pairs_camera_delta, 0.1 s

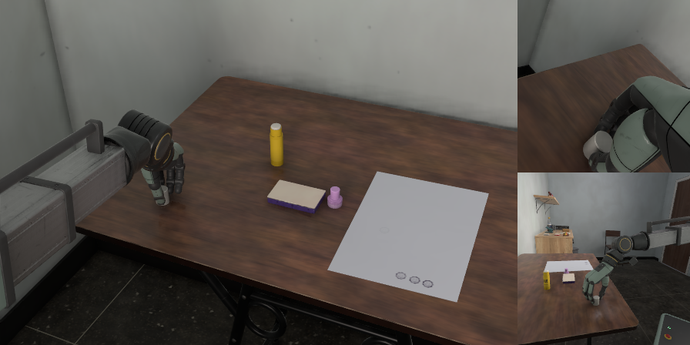R -177 36 1400, 4 79 61, 9 -61 78, 17, tips 15 31 124, 22 64 126, 4 61 125, -12 58 122. Camera 850, -4 -82 -58

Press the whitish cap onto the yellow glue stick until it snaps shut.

position x=+0 y=+0 z=+0 grip=-15 thumb thumb_x=+2 thumb_y=+12 thumb_z=-4 index index_x=-1 index_y=-10 index_z=-3 middle middle_x=+0 middle_y=-2 middle_z=-1 ring ring_x=+0 ring_y=+0 ring_z=+0
